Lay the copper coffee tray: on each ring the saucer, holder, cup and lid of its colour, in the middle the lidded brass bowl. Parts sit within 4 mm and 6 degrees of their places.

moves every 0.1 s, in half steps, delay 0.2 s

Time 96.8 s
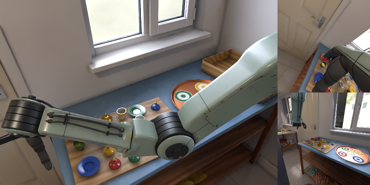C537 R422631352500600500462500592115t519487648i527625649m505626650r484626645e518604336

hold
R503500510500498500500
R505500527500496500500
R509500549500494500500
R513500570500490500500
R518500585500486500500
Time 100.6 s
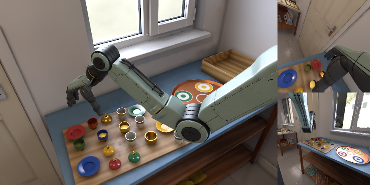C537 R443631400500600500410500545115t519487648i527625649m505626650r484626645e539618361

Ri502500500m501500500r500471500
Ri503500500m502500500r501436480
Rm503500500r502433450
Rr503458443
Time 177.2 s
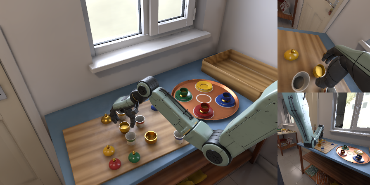C537 R476679424500600500411500546066t520513649i530598650m508599650r487549580e566650360

R502526499t500504500i500498500m500498500r500500499
R502518499t500499500i500499500m500499500r500500501
R500508500
hold
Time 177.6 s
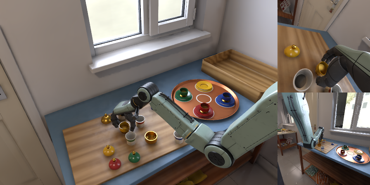C537 R476685424500600500411500546061t520517649i531597650m508597650r487548579e567651359

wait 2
Rt500503500i500496500m500497500
Rt500507500i500493500m500493500
Rt500510500i500490500m500490500
Rt500511500i500495500m500489500
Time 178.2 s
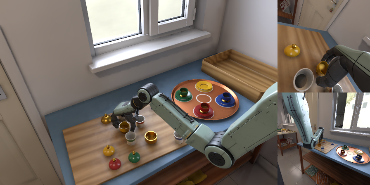C537 R476685424500600500411500546061t520516649i531595650m508596650r487548580e567651359

Rt500503500i500494500m500495500
Rt500501499i500498499m500500499
Rt500506498i499497499m500498498r500500497
Rt501508499r500500496
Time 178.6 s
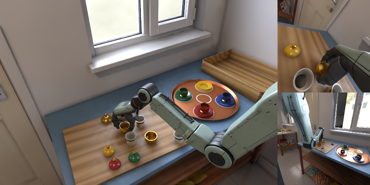C537 R476685424500600500411500546046t520522649i531588650m508588651r487548580e567651359

R500490500t501508499i499496499m500496499
R500474500i500496500r500500497
R504454503r500500497
R513436509500502500500r500500497
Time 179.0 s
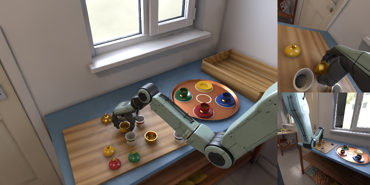C537 R476684424500600500411500546046t520523648i531587650m508588649r487549576e567650360

R534438523500506500500r500501497
R560456544500510500500r500501497
R578474557498514501500
R582488561498516501500r500501497
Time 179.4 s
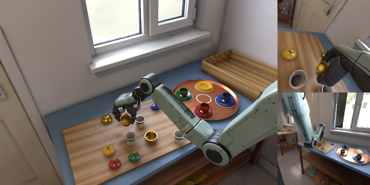C537 R480673427500600501412500548046t520523648i531587650m508588649r487549572e566650362

R582498561499516498500
R584500561501518497500
R584500561501520497500r500501499
R584502561500520500500
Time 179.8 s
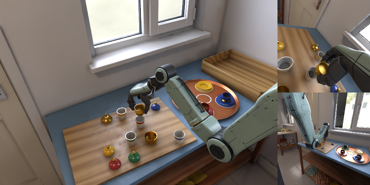C537 R498669440499600500419499558046t520523648i531587650m508588649r487550569e572650365

R582502561500520500500
R582502561501522497500
R582500561501524497500
R584500561502524499500
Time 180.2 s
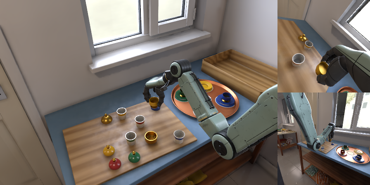C537 R516670453499600500428499570046t520523648i531587650m508588649r487551568e577650367

R584500561502522499500
R582500561501522497500
R583500563501524497500
R582502561500524500500
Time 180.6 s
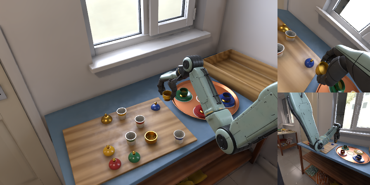C537 R538670469499600500444500583046t520523648i531587650m508588649r487551568e582649373

R584502561500522500500
R584500561502522499500
R582500561502522499500
R582500561501522497500
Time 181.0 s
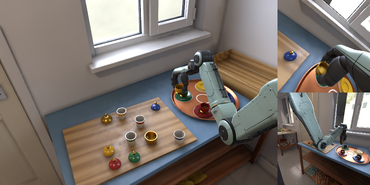C537 R554670481499600499457500590046t520523648i531587650m508588649r487551568e585647379

R582500561501520497500
R584500561502518499500
R584502561502518499500
R582506560502518499500
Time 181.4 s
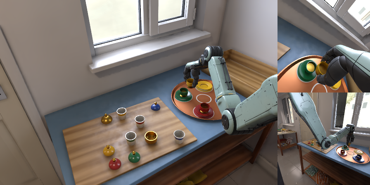C537 R573671495500600499473501596046t520523648i531587650m508588649r487551568e590643387

R576514558502516499500
R569528553502512499500
R550538537502508499500
R525544519
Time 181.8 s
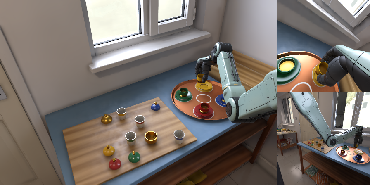C537 R593673510499600499486501599046t520523648i531587650m508588649r487551568e597636398

R507534505
R500516500
hold
hold
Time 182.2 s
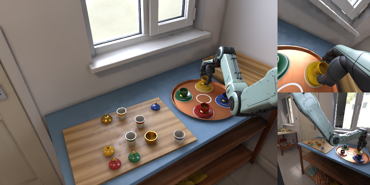C537 R599681514499600500489500599046t520523648i531587650m508588649r487551568e599635400

hold
hold
R497500499
hold
hold
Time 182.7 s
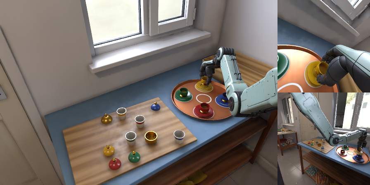C537 R599681514500600500489500599046t520523648i531587650m508588649r487551568e598635399

hold
R500512500
R498524501
R498522501
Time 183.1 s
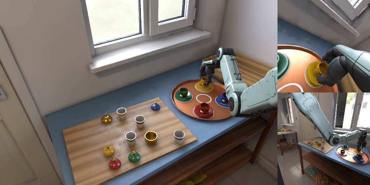C537 R598682514500600500489500599046t520523648i531587650m508588649r487551568e598635399

R500514500
R500508500
hold
R500498500
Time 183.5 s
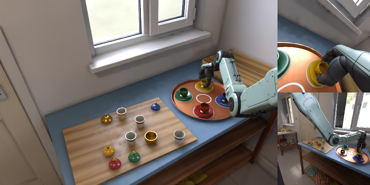C537 R598686514500600500489500599046t520523648i531587650m508588649r487551568e598635399

hold
hold
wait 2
Rt500507499i499496499m500497500
hold
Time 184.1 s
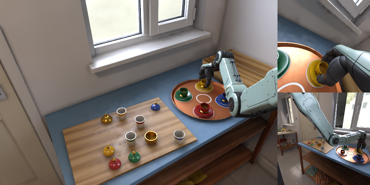C537 R598686514500600500489500599046t520523648i531587650m508588649r487551568e598635399

hold
R502500499t500504500i500498500m500499500
Rt501500500i501500500m500500499
Rt500499500i500501500
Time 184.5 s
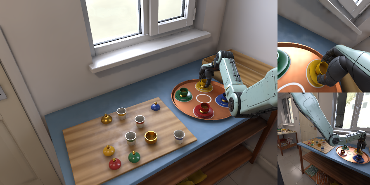C537 R598686514500600500489500599046t519523648i531587650m508588650r487551568e598635399

Rm500501500
R500498500t500499500i500501500m500501500
R500494500t500499500i500502500m500502500
R498478501t500495500i500505500m500505500r500500501
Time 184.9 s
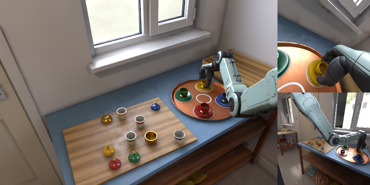C537 R599686514500600500489500599049t520521649i531588650m508589650r487551568e598635399

R495464498t500492500i500509500m500508500r500498505
R473454487500498500500i500509500m500508500r500497508
R449454474500496500500r500498508
R427466461499492498500r500499506
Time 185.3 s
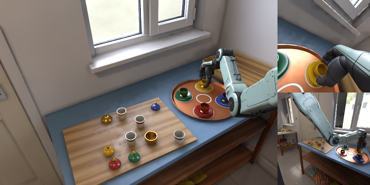C537 R598682514500600500489500599059t519517649i531594650m508594650r487551570e598635399

R410482454499490498500
R404492452500488500500r500500502
R404498452498486501500
R404500452498486501500
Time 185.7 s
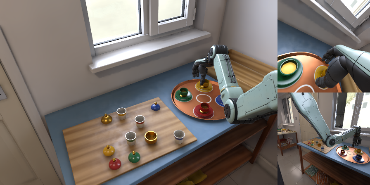C537 R580674505501600501483499599068t519513649i531600650m508599650r487548579e590641391

R404500452498486501500
R403500450498484501500
R404498452498484501500
R404500452498484501500
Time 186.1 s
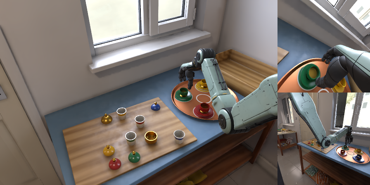C537 R559673494501600501472500596068t519513649i531600650m508599650r487548579e584644384

R404500452499484503500
R404500452499484503500
R404498452500484500500
R404498452500484500500
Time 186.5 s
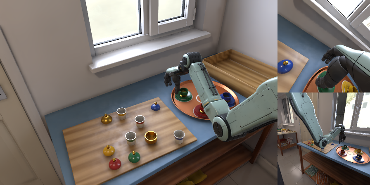C537 R538674483500600500461500592068t519513649i531600650m508599650r487548579e578646379

R406500451498484501500
R406498451498484501500
R407498453501484502500
R405500454501484502500
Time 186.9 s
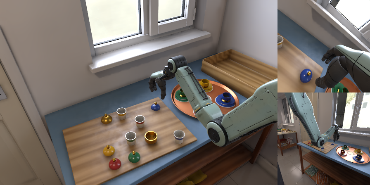C537 R516673472501600500450500586068t519513649i531600650m508599650r487548579e571646376

R404500452498486501500
R404498452498486501500
R407498453499488503500
R411502453501490502500
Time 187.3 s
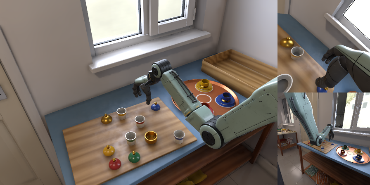C537 R495673461501600500440500580068t519513649i531600650m508599650r487548579e563645375

R418504456501490502500
R436512467498492501500
R456516480
R478510491501498502500
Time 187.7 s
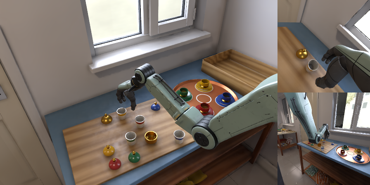C537 R476674451500600500434500575068t519513649i531600650m508599650r487548579e556642373

hold
R502500499
hold
R500502500t500502500i500499500m500498500
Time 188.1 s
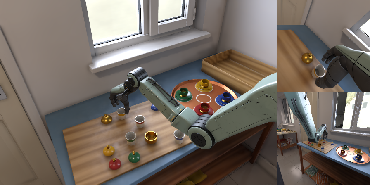C537 R471676449500600501433500574068t519513649i531600650m508599650r487548579e555642373

R500516500m500499500
R500532500t500506500i499497500m500498500r500500499
R502532499t500502500i500497500m500498500r500500501
R500520500t500503500i500498500r500501500
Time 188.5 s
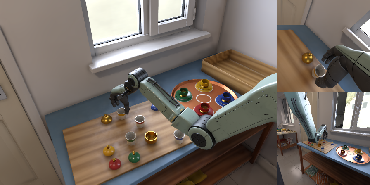C537 R471678449500600500433500574065t520514649i531599650m508598650r487548579e556643372

R500510500t500499500r500500501
hold
hold
Rt500501500i500498500m500498500
